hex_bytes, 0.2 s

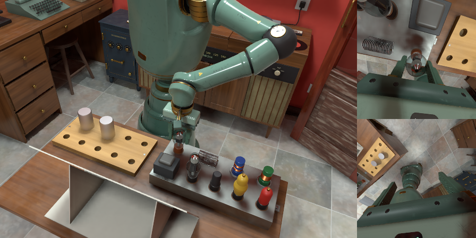R -433 305 1073, 0 100 0, -65 0 76, 110. L 41 676 681, 0 100 0, -92 0 38, 49. Base. Camera 768, 4 66 75, 100 -6 0

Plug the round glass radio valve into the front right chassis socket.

8008008008008008000008018008008007F48029FC800800800
